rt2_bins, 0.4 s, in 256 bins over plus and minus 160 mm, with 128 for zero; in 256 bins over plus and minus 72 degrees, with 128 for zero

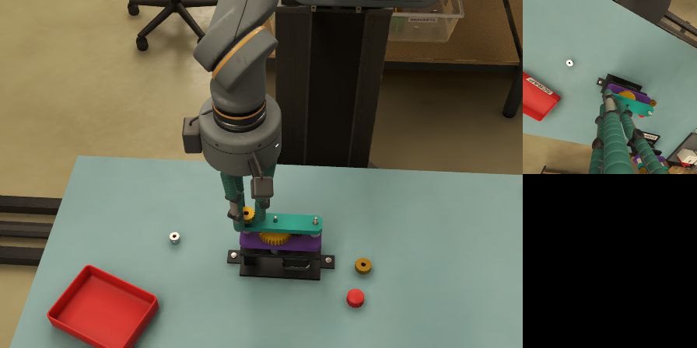R 600 -127 118, 0 0 -100, -90 43 0, 24. Base. Camera 1155 -45 857, -65 -7 -76, -8 100 -2

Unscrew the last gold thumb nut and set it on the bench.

0 128 128 128 128 128 211 217 128 128 128
